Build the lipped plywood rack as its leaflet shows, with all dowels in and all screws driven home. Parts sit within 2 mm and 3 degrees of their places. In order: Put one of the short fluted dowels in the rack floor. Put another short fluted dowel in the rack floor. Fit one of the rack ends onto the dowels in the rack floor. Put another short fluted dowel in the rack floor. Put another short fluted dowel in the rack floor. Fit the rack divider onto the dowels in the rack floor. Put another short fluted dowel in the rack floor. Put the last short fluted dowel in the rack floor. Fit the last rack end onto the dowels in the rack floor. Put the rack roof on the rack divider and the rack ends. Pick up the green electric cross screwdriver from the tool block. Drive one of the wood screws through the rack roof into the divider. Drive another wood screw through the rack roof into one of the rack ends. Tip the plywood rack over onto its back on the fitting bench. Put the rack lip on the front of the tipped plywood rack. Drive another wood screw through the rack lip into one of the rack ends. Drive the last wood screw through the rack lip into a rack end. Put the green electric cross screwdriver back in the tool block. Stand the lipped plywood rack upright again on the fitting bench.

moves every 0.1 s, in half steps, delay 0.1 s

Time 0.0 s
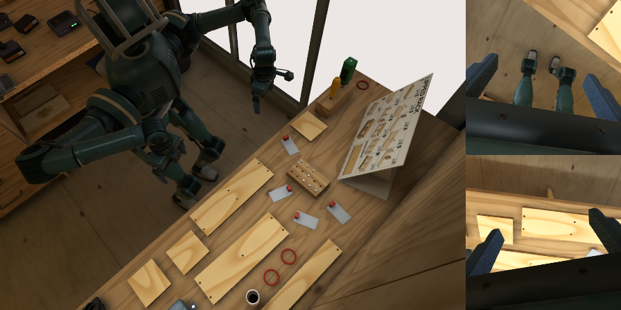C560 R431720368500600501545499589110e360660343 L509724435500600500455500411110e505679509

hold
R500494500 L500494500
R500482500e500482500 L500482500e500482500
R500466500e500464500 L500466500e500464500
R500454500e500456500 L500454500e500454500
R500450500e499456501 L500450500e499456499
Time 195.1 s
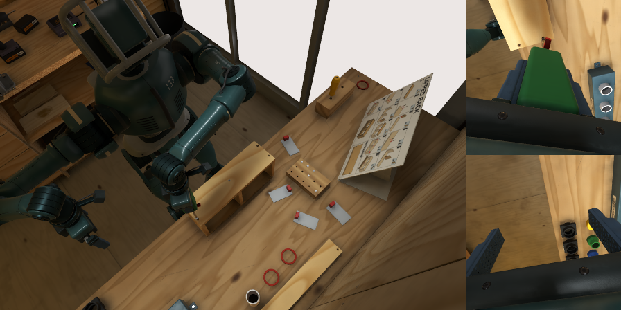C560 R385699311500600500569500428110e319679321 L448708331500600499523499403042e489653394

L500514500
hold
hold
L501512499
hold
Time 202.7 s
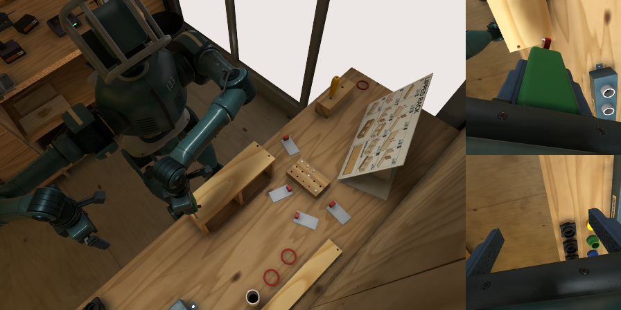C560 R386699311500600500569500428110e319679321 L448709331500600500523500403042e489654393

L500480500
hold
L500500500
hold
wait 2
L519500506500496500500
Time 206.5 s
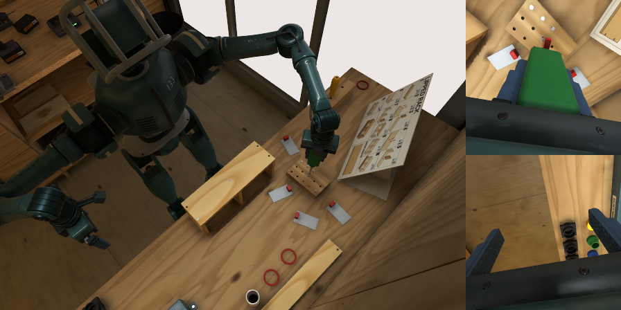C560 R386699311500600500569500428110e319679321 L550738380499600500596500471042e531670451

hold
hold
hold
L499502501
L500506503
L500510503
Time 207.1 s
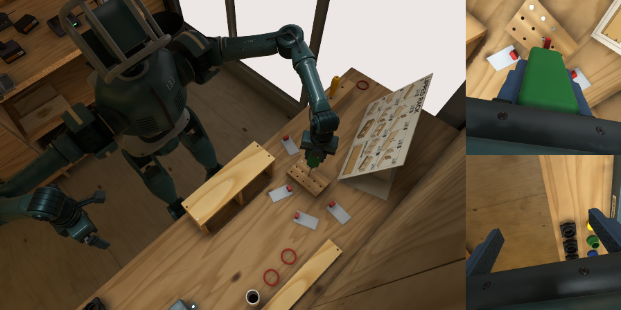C560 R386699311500600500569500428110e319679321 L550740380499600500596500470042e531671451

L500510500
L500510500
hold
L501508501
hold
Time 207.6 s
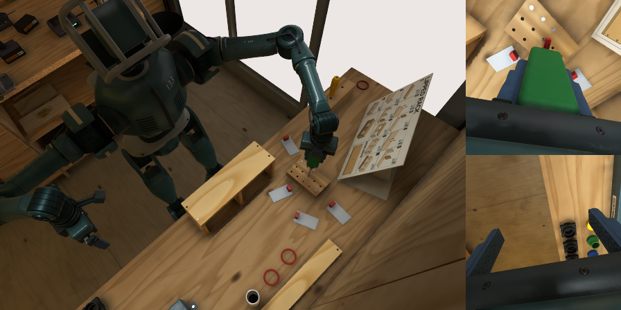C560 R385700311500600500569500428110e319679321 L550740380500600500596500471042e531671451

hold
hold
hold
L500492500
L500478500
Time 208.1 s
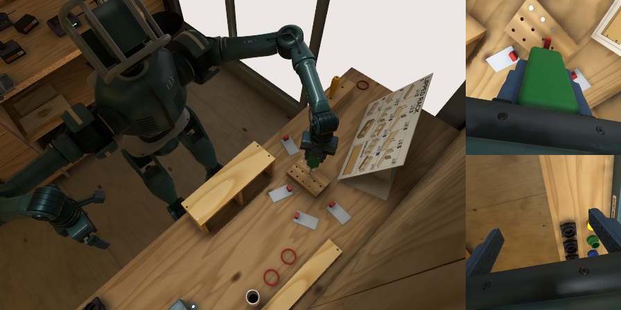C560 R385700311500600500569500428110e319679321 L550740380500600500596500471042e531671451

L500462500
L497458500
L497462500
L500470500
L500482500
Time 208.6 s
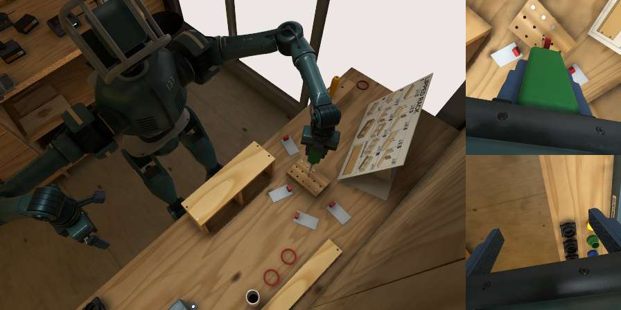C560 R386699311500600500569500428110e319679321 L550732380500600500596500470042e531668452

L500492500
L500496500
hold
L497496497
L483488492500506500500
L464474483500512500500
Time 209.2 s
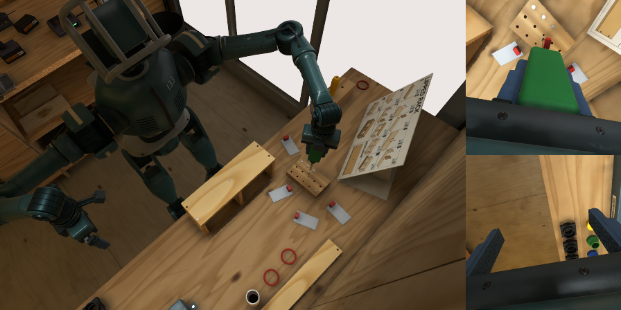C560 R386699311500600500569500428110e319679321 L549730380500600500595500470042e531668452

L440460471500518500500
L418450462500522500500e489468476
L404442457500526500500e486462468
L399438455500528500500e483462460
L399436455500530500500
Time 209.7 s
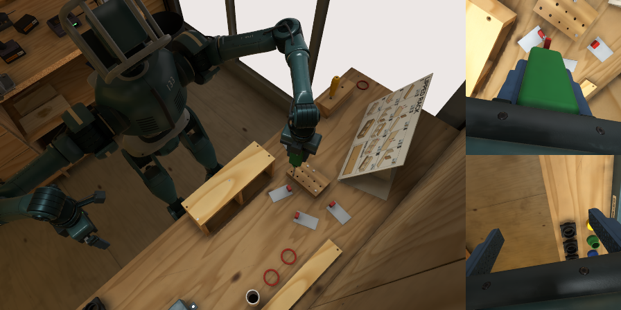C560 R386699311500600500569500428110e319679321 L529718370500600499588500452042e529661447

L401436454500530500500
L399438453500528500500
L399438453500528503500
L399438453500528503500
L399438455500530500500e454462438
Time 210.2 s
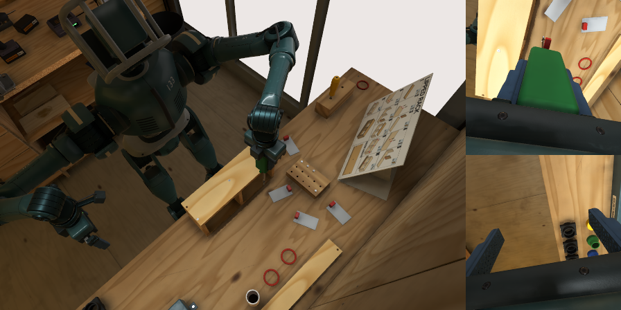C560 R386700311500600500569500428110e319679321 L503701358499600500571501430042e522652432

L395446457499530499500e448464438
L390456457499530499500e445472438
L384480463500530500500e447484440
L382500472500530500500e447490442
L380518479499530501500e450498445
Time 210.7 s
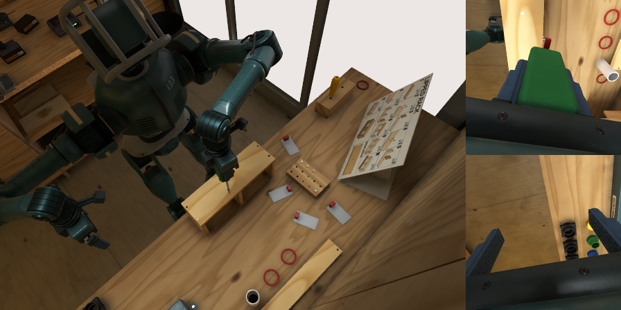C560 R386700311500600500569500428110e319679321 L473691347500600500549500413042e508644415

L382528483499530501500e449504447
L391532486500526500500e449508449
L403530486500522500500e450510454
L430522490500516500500e461508466
L454514493499512501500e474504481
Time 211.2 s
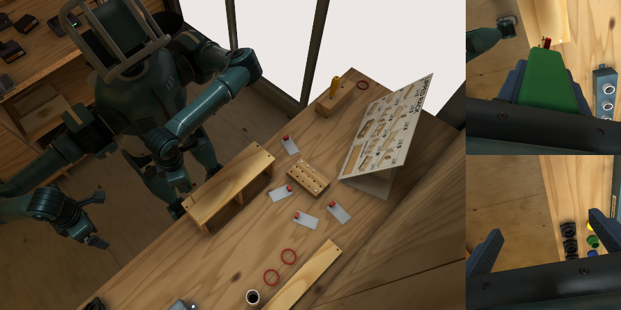C560 R386699311500600500569500428110e319679321 L444699343500600500526500403042e493645401

L479504497
L494500500
hold
hold
L496504502
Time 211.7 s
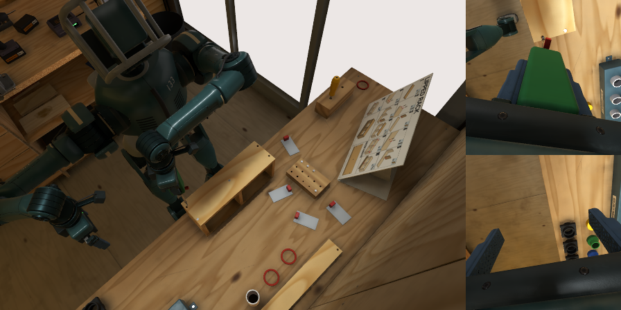C560 R386699311500600500569500428110e319679321 L440700342499600499522499403042e490646398

L492510500
L492512500
L494510500
hold
hold
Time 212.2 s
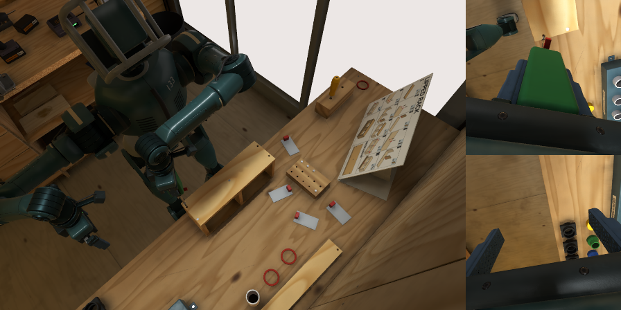C560 R386700311500600500569500428110e319679321 L438703342499600499523500403042e489647398

hold
L501502499
L501506499
L501510499
L500512500
L499514501
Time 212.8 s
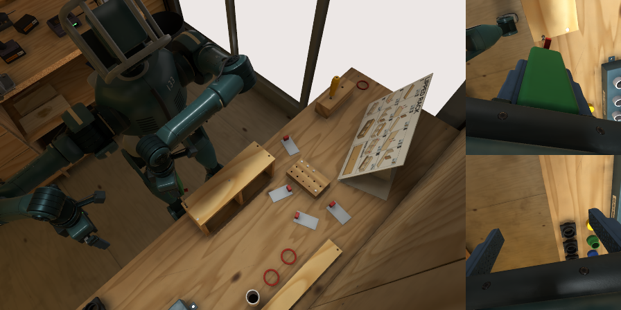C560 R386700311500600500569500428110e319679321 L438704342499600499523500403042e490648397

L500514500
L500510500
hold
hold
hold
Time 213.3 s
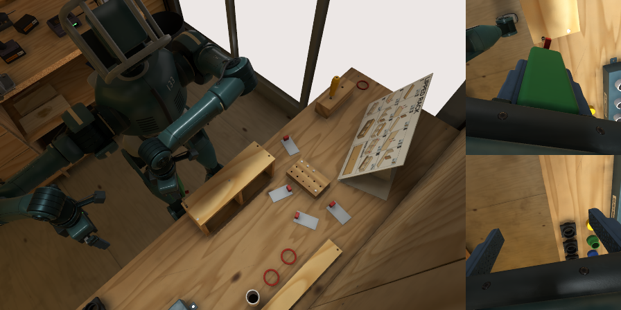C560 R386700311500600500569500428110e319679321 L438708342499600499522500403042e490649397

L501500501
L501506501
L501510501
L500514500
L500514500
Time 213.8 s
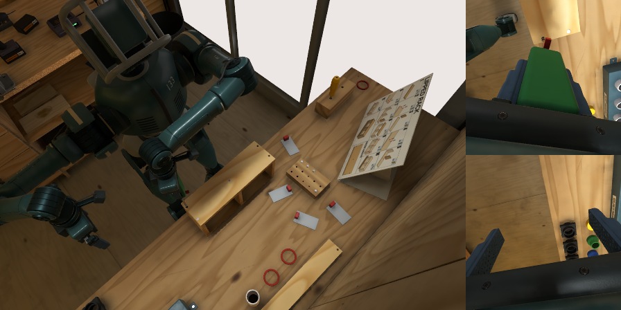C560 R386699311500600500569500428110e319679321 L438708342499600499523499403042e491649397

hold
hold
hold
hold
hold
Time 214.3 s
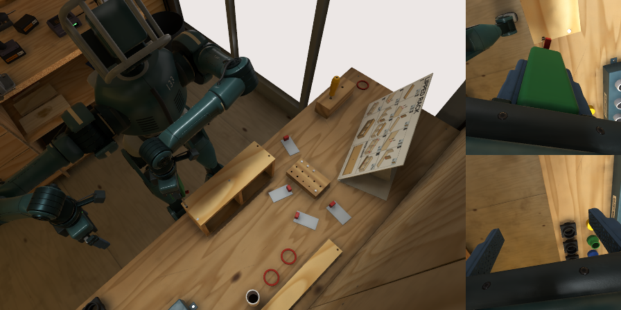C560 R385700311500600500569500428110e319679321 L438708342498600499523499403042e491650397

L501512501501502499500
hold
hold
L500512500
hold
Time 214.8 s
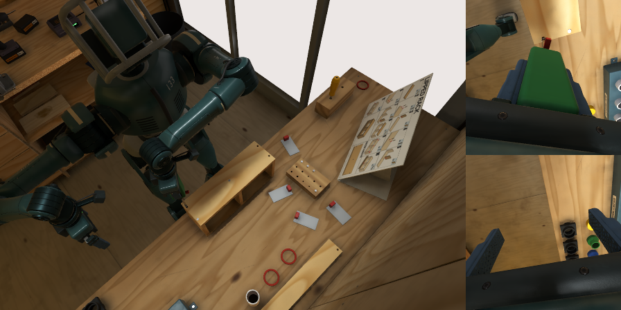C560 R385699311500600500569500428110e319679321 L438708342498600499523499403042e491650397

hold
hold
L501512501
hold
L503516500
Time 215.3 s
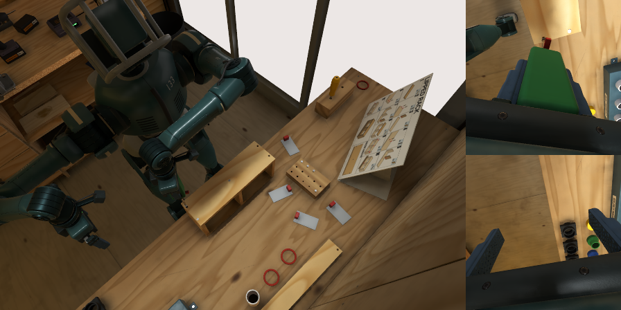C560 R386699311500600500569500428110e319679321 L438709342498600499523499403042e491650397

L503518500
L501520501
hold
L501522499
hold
